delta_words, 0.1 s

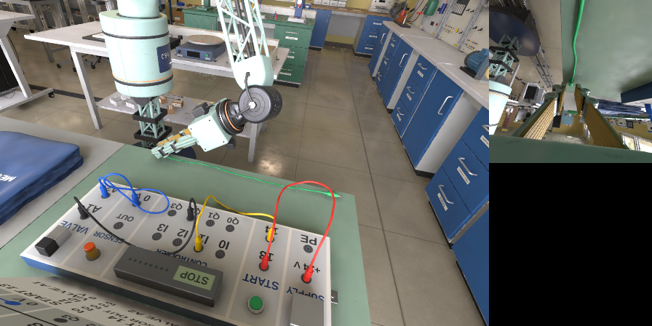R -210 443 627, -79 58 21, -26 0 -97, 24. Camera 1279, 5 61 79, 100 -8 0

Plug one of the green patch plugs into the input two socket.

R down 10 tipaway 0
